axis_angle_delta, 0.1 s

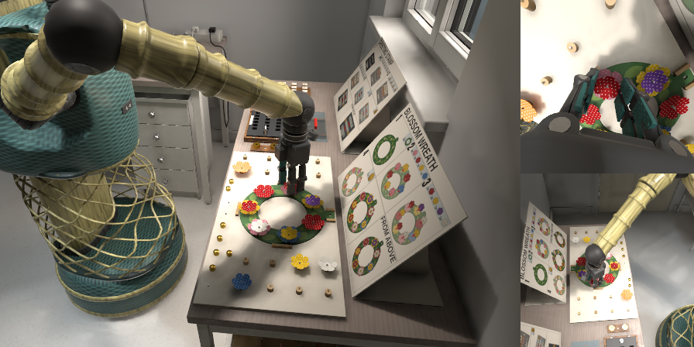R 770 -149 50, 0 0 -100, 60 -80 0, 39. Camera 856 -939 694, -17 77 -61, 98 22 0

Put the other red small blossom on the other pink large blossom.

position: 0.0 0.0 -0.5; gripper: 3.8
